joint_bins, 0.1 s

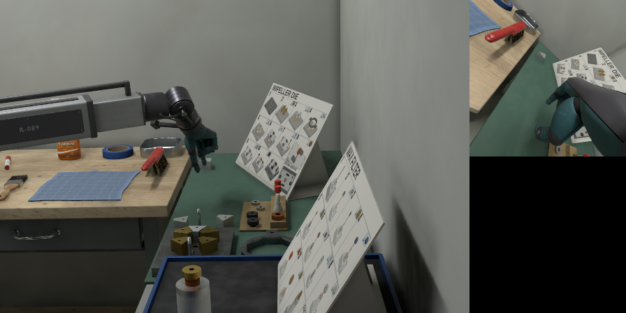R joints 14 92 105 28 -67 -63, 706 -76 1017, 8 -9 -99, 76 66 0, 26, tips 15 16 122, 15 79 123, 6 36 87, -8 31 78, -18 32 70. Torso joints 700. Base. Camera -192 -1687 1573, 51 81 -28, 84 -54 -4

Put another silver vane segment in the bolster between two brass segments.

120 128 135 123 132 139 71 128 128 128 128 128 128 128 128 128 128 128 128 128 128 128 128 128 128 128
